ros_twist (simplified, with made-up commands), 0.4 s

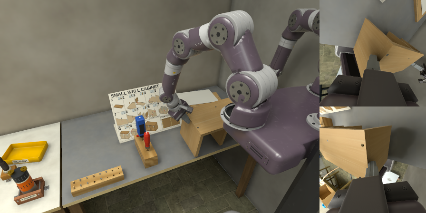R 389 -205 1014, -1 52 -86, 26 -83 -50, 0. L 404 180 1010, 1 -53 -85, 26 -82 51, 0. Base. Camera -297 594 1659, 77 -29 -57, -36 -93 -2

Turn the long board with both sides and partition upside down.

right_twist: {linear: {x: 0.060, y: 0.002, z: -0.042}, angular: {x: 0.03, y: -0.12, z: 0.00}}
right_gripper: {position: 0.000}
left_twist: {linear: {x: 0.062, y: 0.001, z: -0.033}, angular: {x: 0.02, y: -0.11, z: 0.00}}
left_gripper: {position: 0.000}
cmd_vel: {linear: {x: 0.000, y: 0.000}, angular: {z: 0.000}}
